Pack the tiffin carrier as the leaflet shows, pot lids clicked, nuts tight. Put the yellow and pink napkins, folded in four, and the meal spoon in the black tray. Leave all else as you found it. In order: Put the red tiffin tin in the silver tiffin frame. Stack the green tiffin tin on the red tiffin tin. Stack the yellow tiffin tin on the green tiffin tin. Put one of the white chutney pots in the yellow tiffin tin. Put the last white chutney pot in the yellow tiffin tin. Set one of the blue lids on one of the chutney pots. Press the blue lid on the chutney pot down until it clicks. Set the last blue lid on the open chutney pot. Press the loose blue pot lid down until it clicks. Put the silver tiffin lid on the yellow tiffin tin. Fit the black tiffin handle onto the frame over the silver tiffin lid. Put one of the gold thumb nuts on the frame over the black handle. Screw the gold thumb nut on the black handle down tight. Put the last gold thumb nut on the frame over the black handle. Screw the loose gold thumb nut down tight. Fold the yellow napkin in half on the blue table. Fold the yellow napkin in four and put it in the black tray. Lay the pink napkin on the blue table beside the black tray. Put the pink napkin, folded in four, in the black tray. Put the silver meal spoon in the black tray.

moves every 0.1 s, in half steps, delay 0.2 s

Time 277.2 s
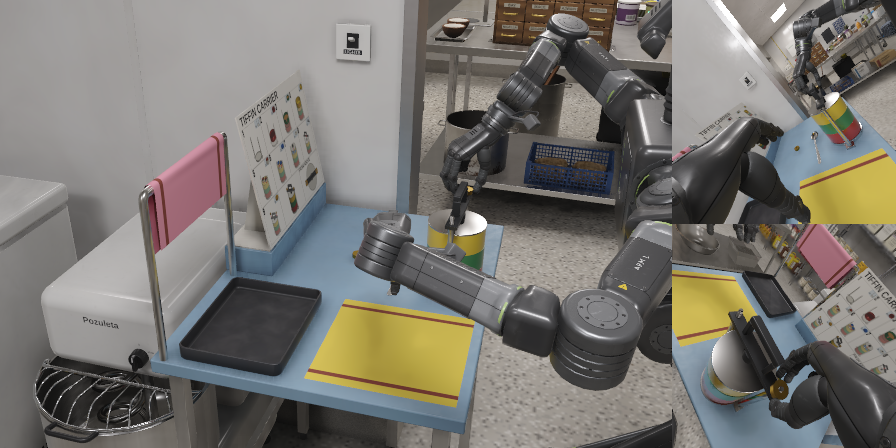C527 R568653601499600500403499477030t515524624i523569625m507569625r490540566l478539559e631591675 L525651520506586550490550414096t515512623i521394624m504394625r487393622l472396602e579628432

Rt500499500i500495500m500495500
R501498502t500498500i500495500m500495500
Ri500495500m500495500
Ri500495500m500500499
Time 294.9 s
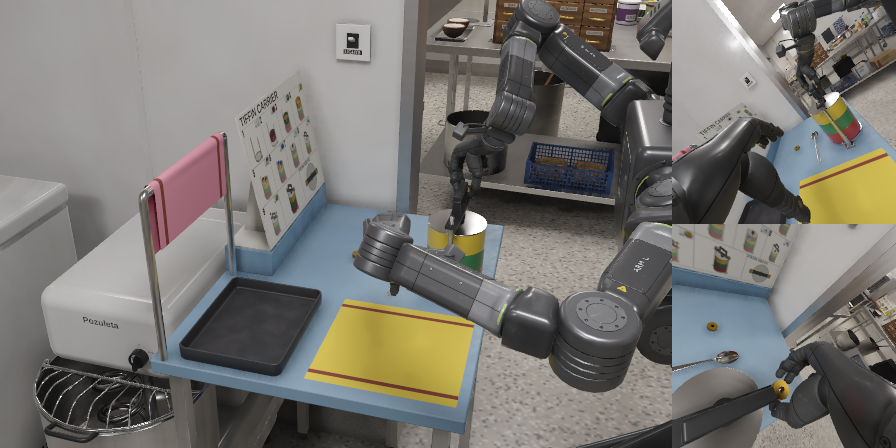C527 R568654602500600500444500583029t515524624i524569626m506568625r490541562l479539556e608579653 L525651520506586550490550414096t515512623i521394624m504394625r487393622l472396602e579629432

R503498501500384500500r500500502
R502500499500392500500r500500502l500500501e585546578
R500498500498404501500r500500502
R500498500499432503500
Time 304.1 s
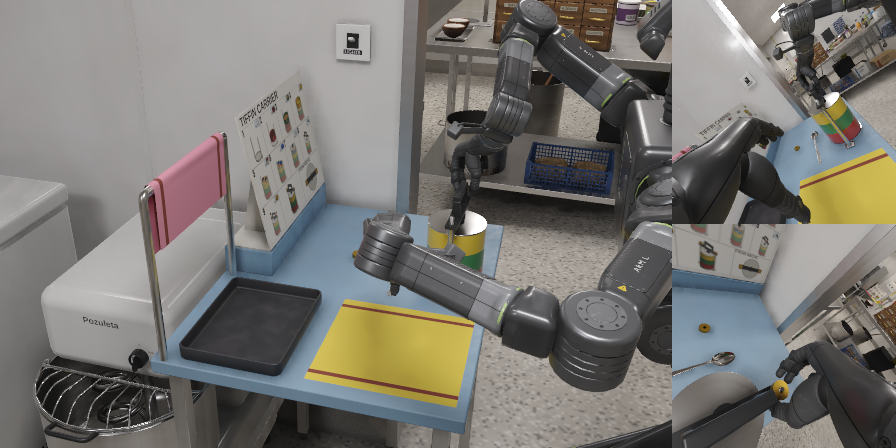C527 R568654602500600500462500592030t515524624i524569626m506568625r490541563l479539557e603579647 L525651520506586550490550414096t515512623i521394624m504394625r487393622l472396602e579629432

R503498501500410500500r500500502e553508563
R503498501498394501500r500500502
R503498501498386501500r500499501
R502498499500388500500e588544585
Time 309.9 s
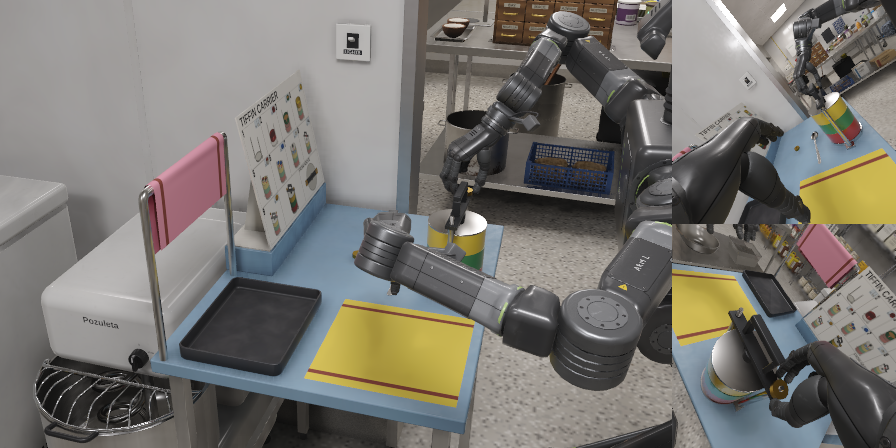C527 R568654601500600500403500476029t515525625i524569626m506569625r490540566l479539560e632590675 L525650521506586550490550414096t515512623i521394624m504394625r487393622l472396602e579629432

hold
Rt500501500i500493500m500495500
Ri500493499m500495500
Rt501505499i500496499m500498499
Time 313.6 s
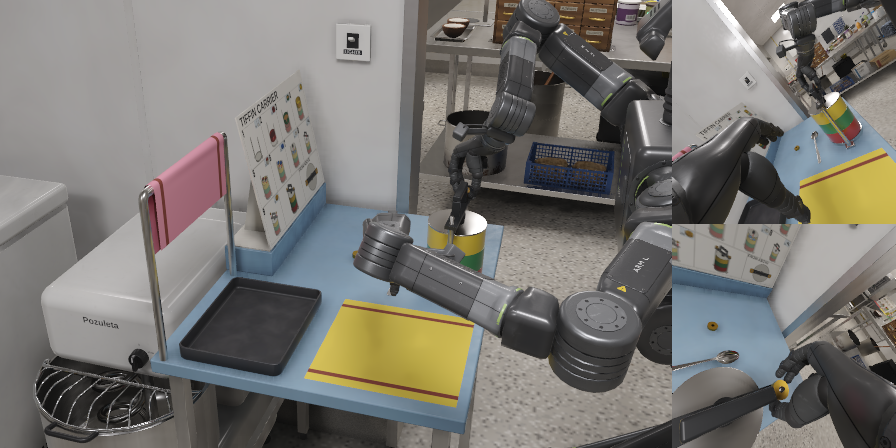C527 R568654602500600500444500583029t515524625i524568626m507568625r490540561l479539556e607578650 L525650520506586550490550414096t515512623i521394624m504394625r487393622l472396602e579628432

R503498501498386501500l500500501
R502498499501386502500r500500502l500500501
R502498499501398502500r500500502e579546568
R502498499498416501500r500501501
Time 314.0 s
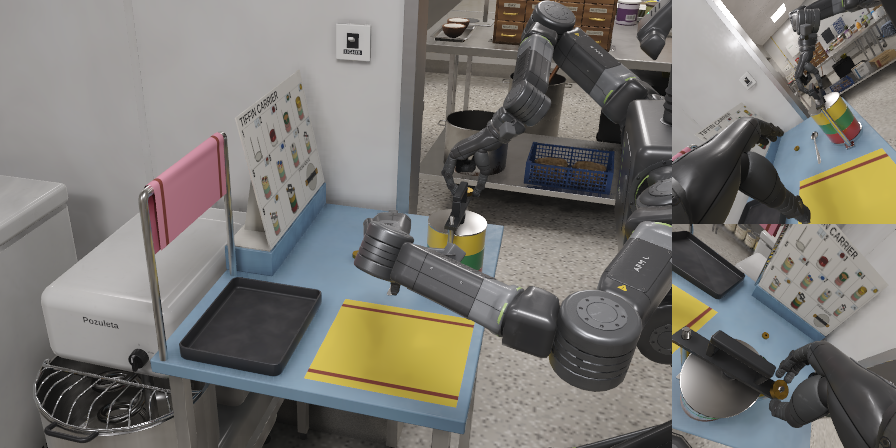C527 R568654601501600500401500516029t515525625i524568626m507568625r490539564l479539559e623586668 L525650521506586550490550414096t515512623i521394624m504394625r487393622l472396602e579629432

R500496500498450501500r500501501
hold
hold
R502500499498500501500t500504500i500497500m500498500
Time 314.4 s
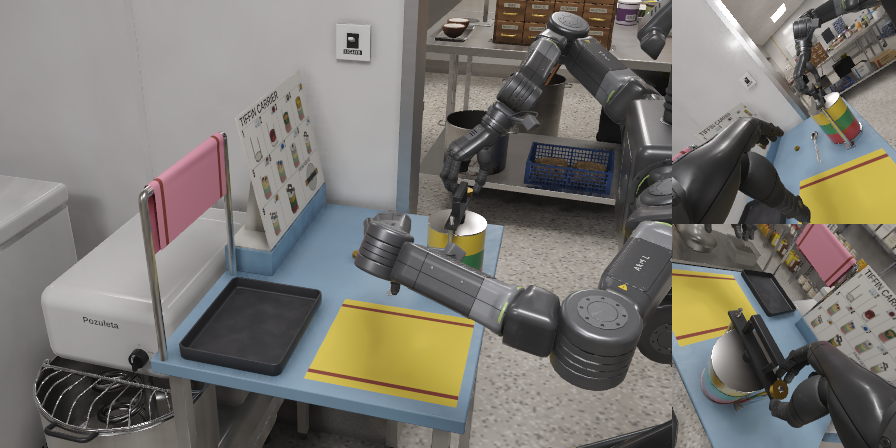C527 R568654601500600500403500477029t515525625i524568626m507568625r490540566l479539559e631590675 L525650521506586550490550414096t515512623i521394624m504394625r487393622l472396602e579629432

R503500501t500506500i500494500m500495500
R503498501500500500500t500501500
R501498502i499494500m500495501
Ri499494500m499500500
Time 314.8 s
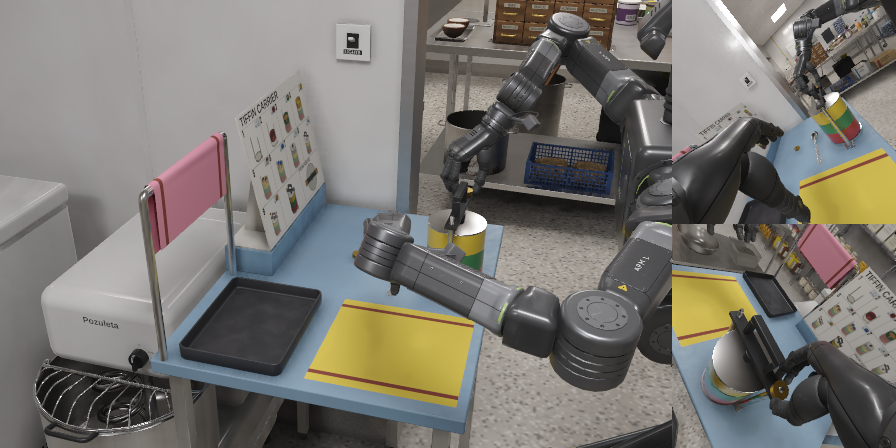C527 R568654601500600500403500477023t515527625i524564626m507565625r490540566l479539559e631591675 L525650521506586550490550414096t515512623i521394624m504394625r487393622l472396602e579629432

Rt500505499i499498499m499499499
Rt501513497i499497498m499497498r500500499l500500499
Rt501516496i499495498m500494498r500500497l501500497
R501498502500504500500t501512497i500496499m500496499
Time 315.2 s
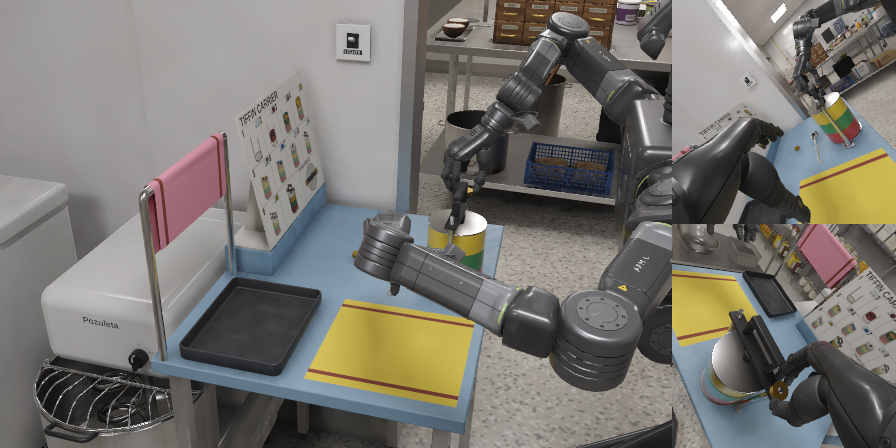C527 R568654601500600500403500477021t515527625i524562625m506564625r490540566l479539559e631591675 L525651520506586550490550414096t515512623i521394624m504394625r487393622l472396602e579629432

R501498502500526500500t501512497i499494498m500495498r500500497l501501497
R501500502500552500500t501513497r500500497l501500497e465472473
R501500502500576500500l500500498
R501498504500590500500r500500497l500500498
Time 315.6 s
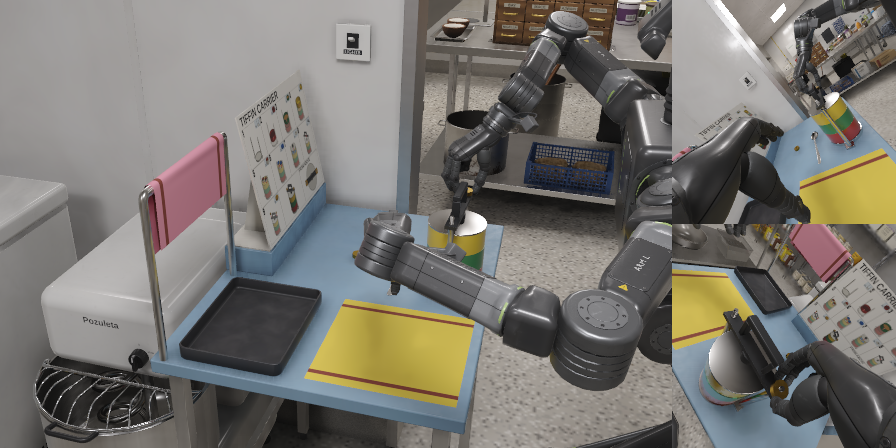C527 R568654601500600500400500495020t515528624i524562625m506563625r490540562l479540555e628588672 L525650521506587550490550414096t515512623i521394624m504394625r487393622l472396602e579629432

R501498504500596500500r500500497l500500498e423460427
R501498504500596500500
R501498504500596500500r500501498l500501498
R504498505500594500500m500494498e443482428
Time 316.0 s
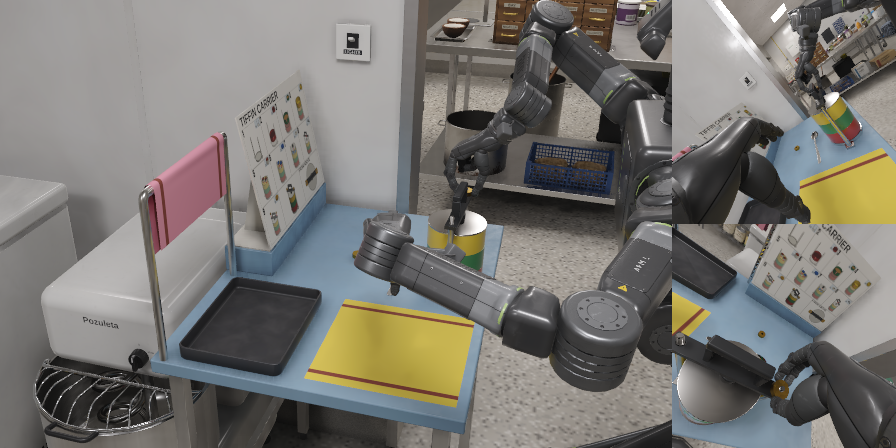C527 R568654601500600500418500557020t514528624i524562625m506564625r491540558l479539553e613580658 L525651520506586550490550414096t515512623i521394624m504394625r487393622l472396602e579629432

R504498505500580500500
R504498505502562499500r499501499l500501499
R503498503500534500500t504514496i499494498
R503498503500512500500t506516496i499493498m500493498r499501499l500501499
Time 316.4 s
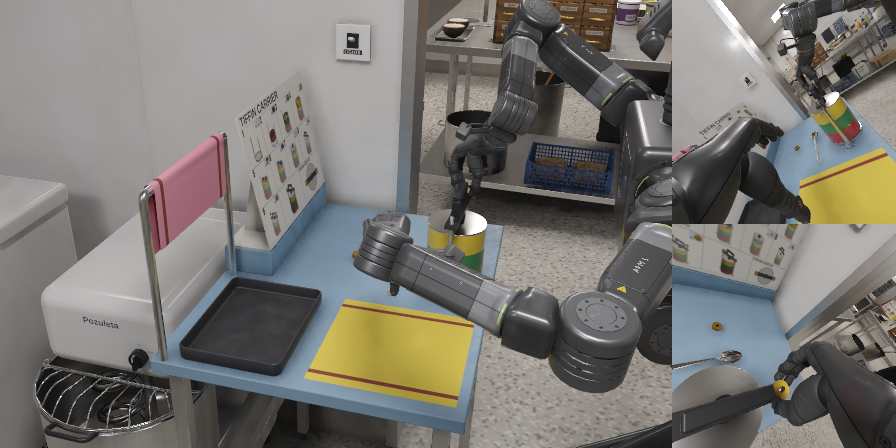C527 R568654602500600500463500593019t512528624i524562625m506563625r490541557l479541552e604578647 L525651520506586550490550414096t515512623i521394624m504394625r487393622l472396602e579629432

Rt507518495i498492498m499493497r500502499
R503498503
Ri498491497
Rt503509498i499495498m500498499
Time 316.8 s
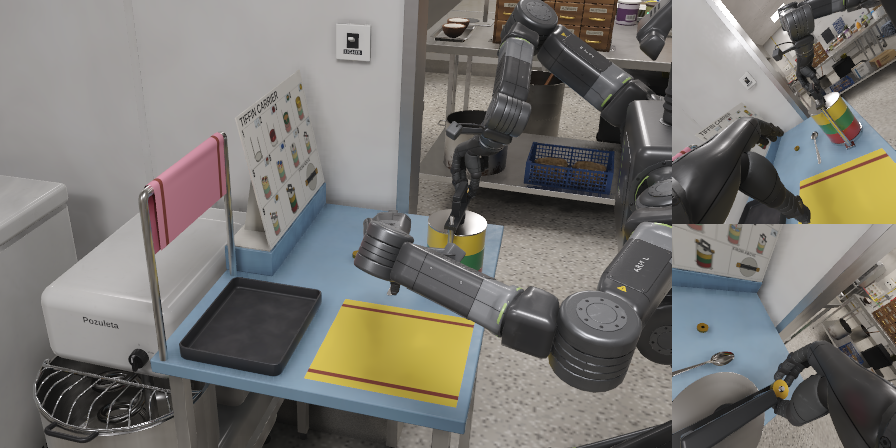C527 R568654602500600500468500595019t513528624i524562626m506561624r490543556l478542551e603578646 L525650521506586550490550414096t515512623i521394624m504394625r487393622l472396602e579629432

Rt499500500i501500500m501501501r500499500
Rt499499500i500501500m501502501
Rt500499500i500502500m501502500
Rt500498500i500502500m500503500
Rt500498500i500503500m500503500
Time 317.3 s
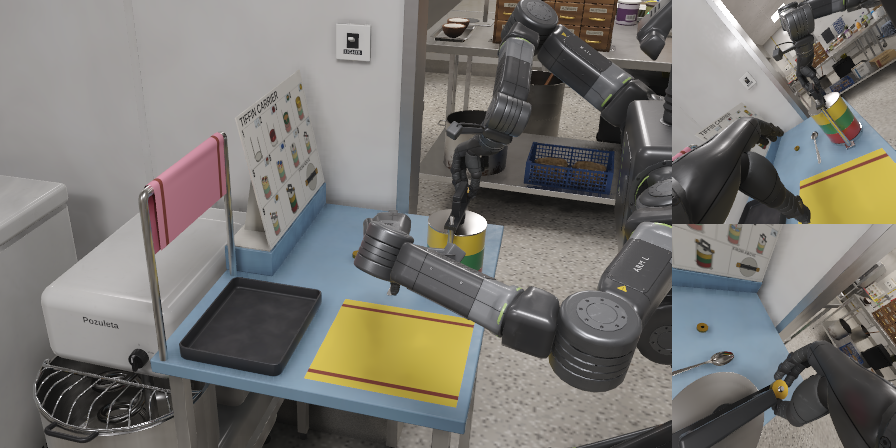C527 R568654602500600500468500595022t512526625i525564625m506563625r490542556l478542551e603578646 L525651521506586550490550414096t515512623i521394624m504394625r487393622l472396602e579629432

Rt501497500i500503500m500504500
Rt501498500i500504500r500500502l500499501
Rt502500500m500502500r500499504l500499503
Rt502501500i499501500l501498506
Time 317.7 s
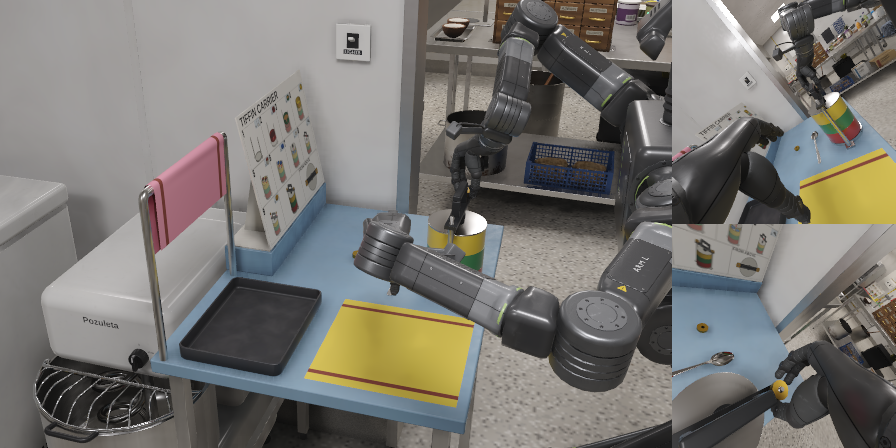C527 R568654602500600500468500595029t512523625i525567625m506567625r490542556l478541551e603578646 L525651520506586550490550414096t515512623i521394624m504394625r487393622l472396602e579629432

R503498501500480500500i499500500m500501501r500499506
R503498501500442500500l500499502
R503498501500410500500t501501500r500500504l500500502e546508561
R503498501498392501500
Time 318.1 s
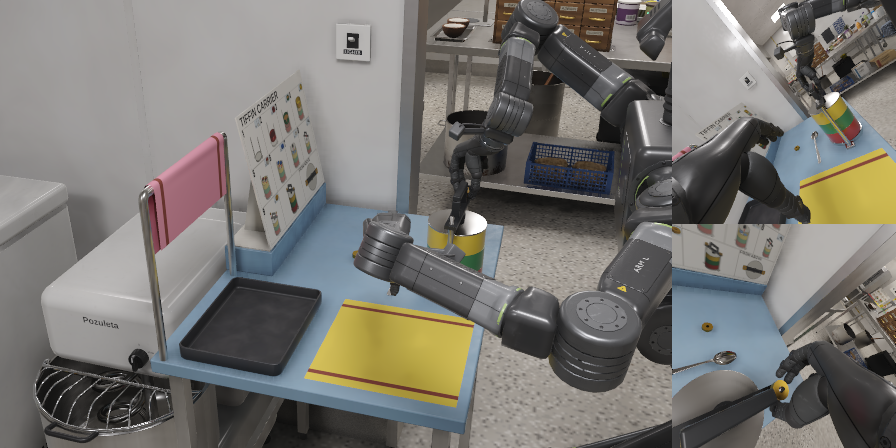C527 R568654602500600500451500587029t514524625i524569625m506569625r490540563l479539556e605579649 L525651520506586550490550414096t515512623i521394624m504394625r487393622l472396602e579629432

R503498501498386501500r500500502e581528588
R503500501500384500500l500500502
R502498499501392502500
R502500499498406501500r500500501
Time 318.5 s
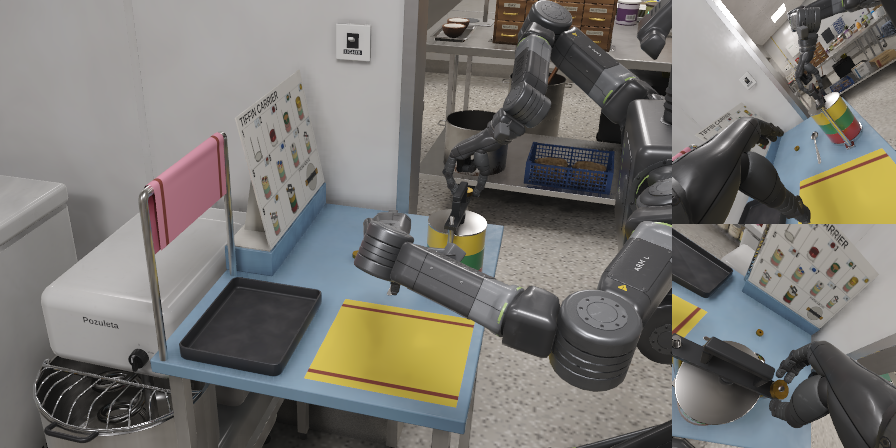C527 R568654602501600500403501526029t515525625i524569625m506569626r490540565l478539558e620584666 L525650521505586550490550414096t515512623i521394624m504394625r487393622l472396602e579628432

R500498500498432501500l501500501e554526539
R500498500498466501500
R500498500
hold
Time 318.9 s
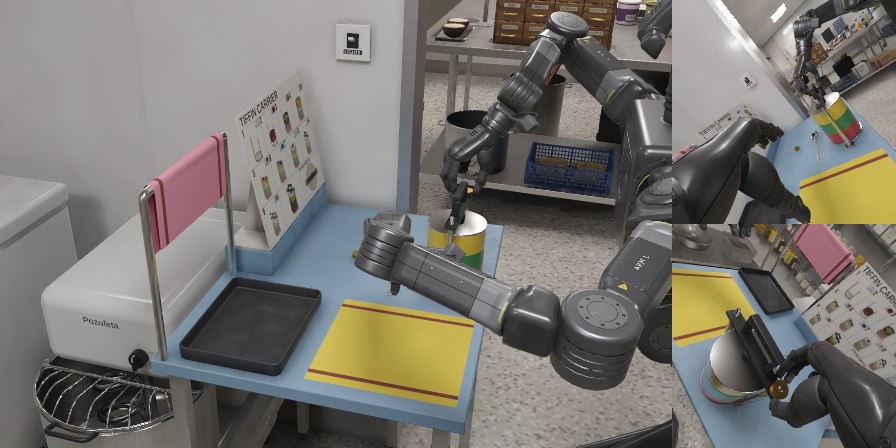C527 R568654601500600500403500477029t515525625i524569625m506569626r490540566l479539560e631590674 L525651521506587550490550414096t515512623i521394624m504394625r487393622l472396602e579629432

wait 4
R503500501
hold
hold
hold
Rt500506500i500495500m500494500
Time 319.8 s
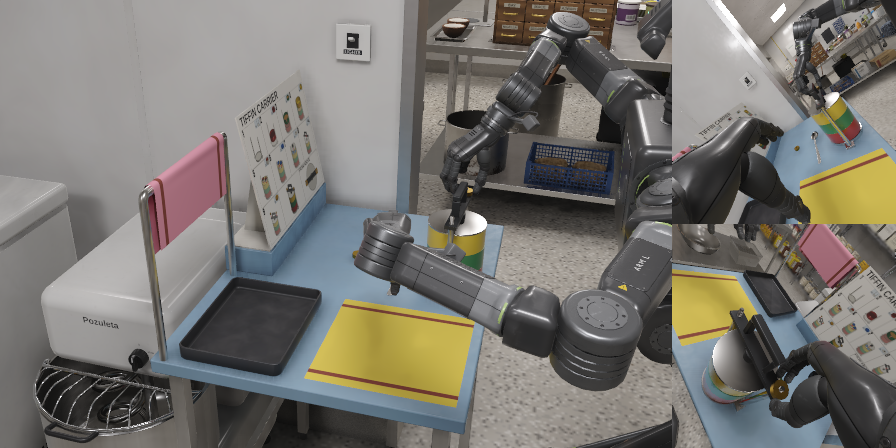C527 R568654601500600500403500476029t515525625i524569625m506569626r490540566l479539560e631591675 L525651520506586550490550414096t515512623i521394624m504394625r487393622l472396602e579628432

hold
Rt500501500i500494500m500494500
Ri500494500m500494500
Rt500503499i500499499m500499499
Rt502517496i499495498m499494497r500500499l500500499
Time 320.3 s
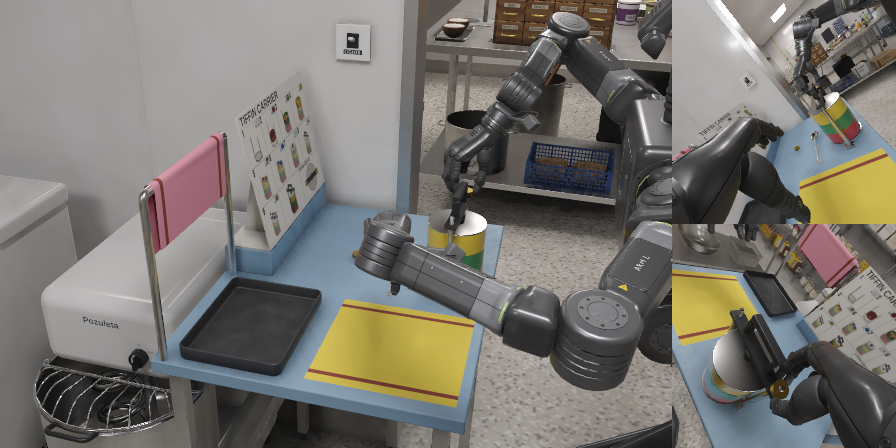C527 R568654601500600500403500477023t515526625i524563626m507563626r490540566l479539560e631591675 L525650521506586550490550414096t515512623i521394624m504394625r487393622l472396602e579628432

Rt503530490i498489496m499489494r500500497l500500497
Rt505538484i497484494m499484492
Rt505536485r500500497l501500497
Ri497483493m499483492r500500497l501501498
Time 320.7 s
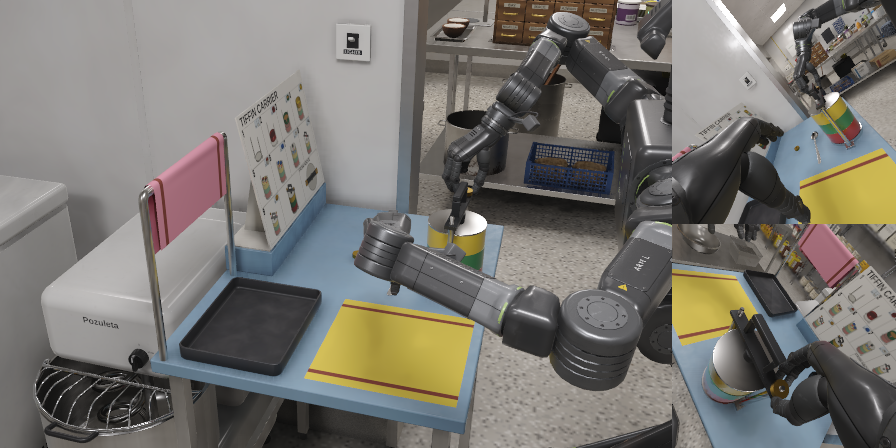C527 R568654601500600500403500476018t514529624i524563625m506562625r490540564l479539557e631591675 L525650521506586550490550414096t515512623i521394624m504394625r487393622l472396602e579628432

Rl501501498
Ri498483494r500500497l500500498
hold
R499498503500502500500m501485493r499500497l500500498
R499498503500512500500
R501498502501524502500
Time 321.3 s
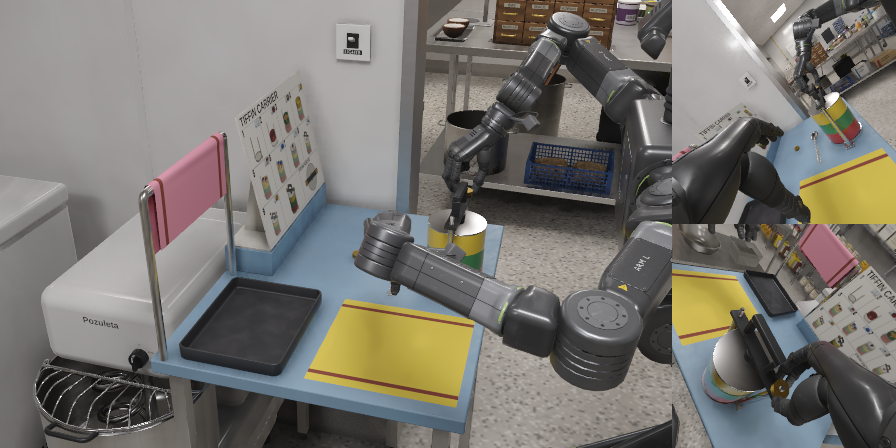C527 R568654601500600500403500477018t513529624i524562625m505561625r490540559l479540554e631591675 L525650521506586550490550414096t515512623i521394624m504394625r487393622l472396602e579628432

R500498500501528502500r500501498l500501498
R500498500500528500500
R499498503500518500500t509535485m499484492
hold
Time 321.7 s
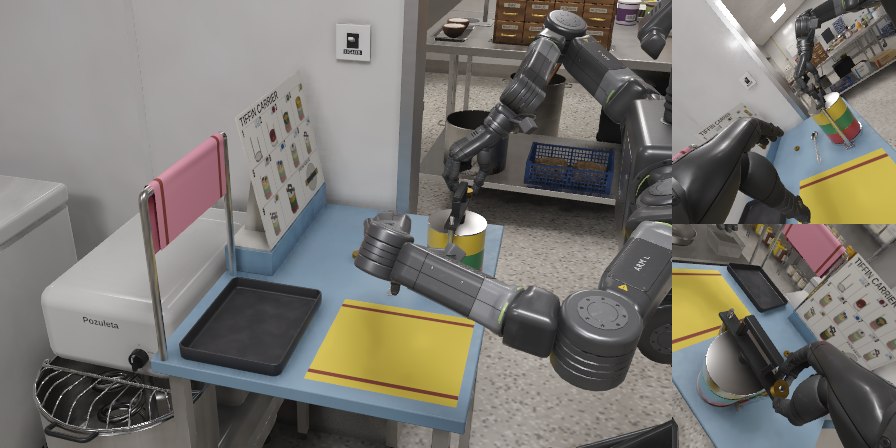C527 R568654601500600500400500494018t510529624i524561625m507562625r490541557l478541551e628589672 L525650520506586550490550414096t515512623i521394624m504394625r487393622l472396602e579628432

Rt511536485m498483492r500502499l500501500
hold
hold
R499498503500512500500t511536484
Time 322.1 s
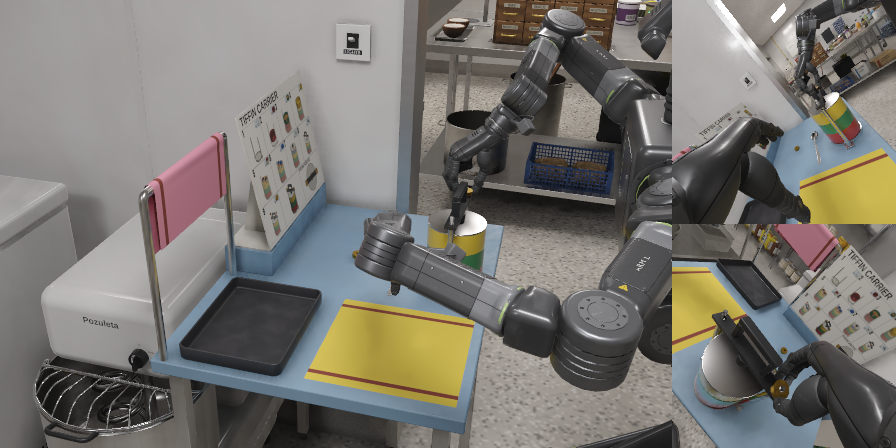C527 R568654601500600500400500497017t511529624i524561625m505562625r490542556l478542551e627589672 L526650520505586550490550414096t515512623i521394624m504394625r487393622l472396602e579628432

R499498503500524500500
R499498503500530500500
R499498503500528500500
R499498503500518500500t512536484
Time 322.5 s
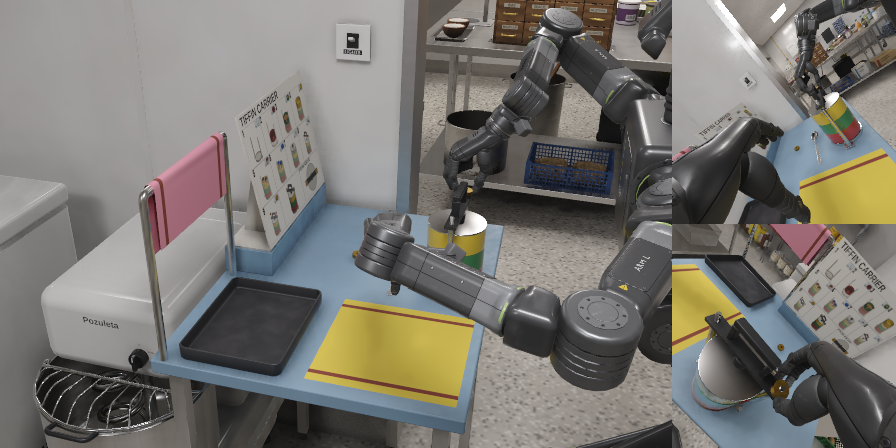C527 R568654601500600500401500510017t511529624i524561625m505562625r490543556l478542551e624587670 L526650520505586550490550414096t515512623i521394624m504394625r487393622l472396602e579628432

hold
hold
R501498504500514500500
R501498504500526500500t514536484e481482480
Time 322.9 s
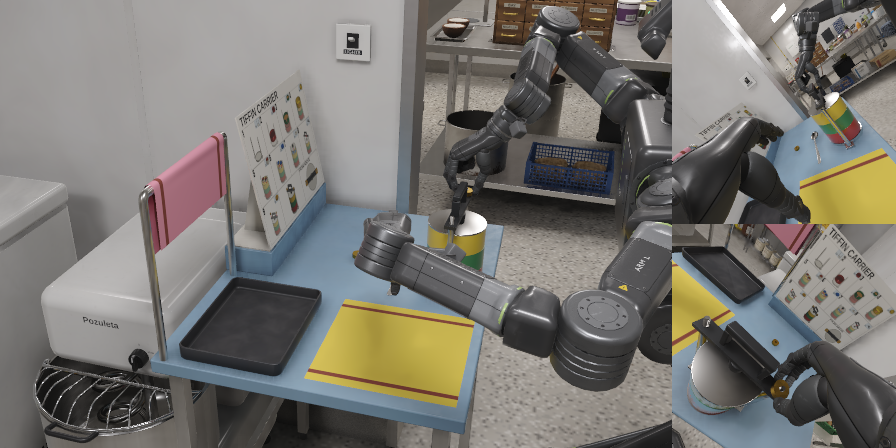C527 R568654601500600500401500517017t511529624i524561625m505562625r490543556l478542551e622586668 L525650520506586550490550414096t515512623i521394624m504394625r487393622l472396602e579628432

R499498503500530500500
R499498503500528500500i496483493
R501498504500520500500
R500498504
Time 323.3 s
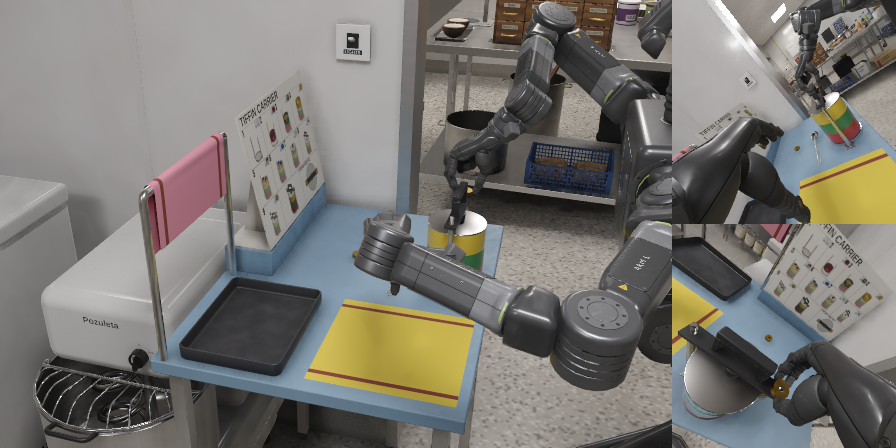C527 R568654601500600500406500534018t512529624i524561625m505562625r490543556l478542551e618583664 L525650520505586550490550414096t515512623i521394624m504394625r487393622l472396602e579628432

Rt505534485i498485494m501482491
R503498507
Rt503534485
R502498506500508500500
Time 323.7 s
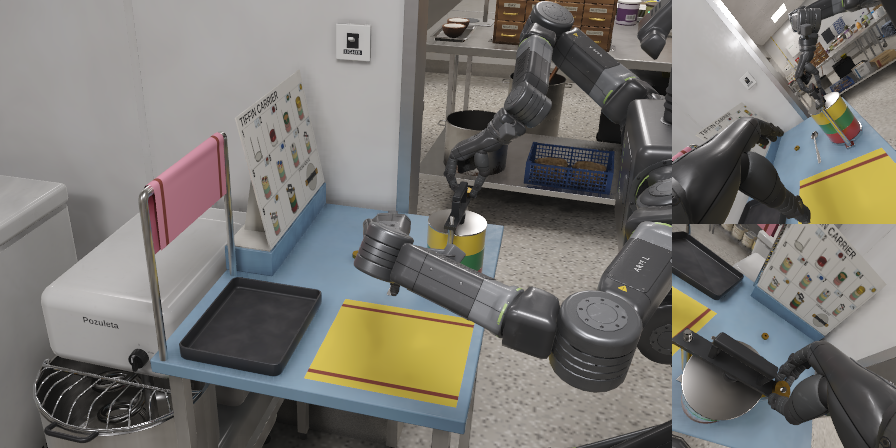C527 R568654601500600500407500538016t520530624i523560625m506562625r490543556l478542551e617583664 L525651520506586550490550414096t515512623i521394624m504394625r487393622l472396602e579628432

R502498506500518500500
R502498506500526500500t501534485
R503498507500530500500
R503498507502526499500
